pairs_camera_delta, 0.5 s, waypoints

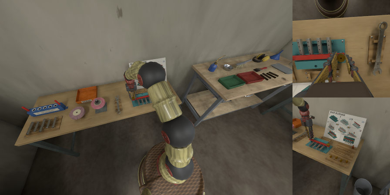R -134 -3 982, 0 62 78, -96 21 -17, 27. Camera 841, 0 -62 -78

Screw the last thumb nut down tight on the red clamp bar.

position x=+0 y=+2 z=+3 grip=-10
